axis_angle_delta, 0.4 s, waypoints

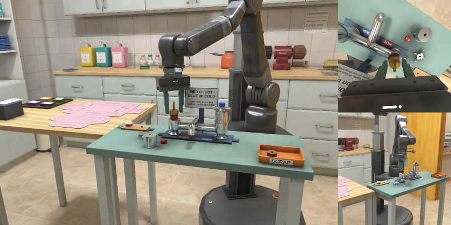R 306 -448 921, 0 0 -100, 15 -99 0, 40. Camera 1239 -562 1175, -96 10 -27, 11 99 -3

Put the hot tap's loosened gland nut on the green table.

position: 0.0 0.0 0.1; rotation: 0.00 0.00 -1.00 53.0
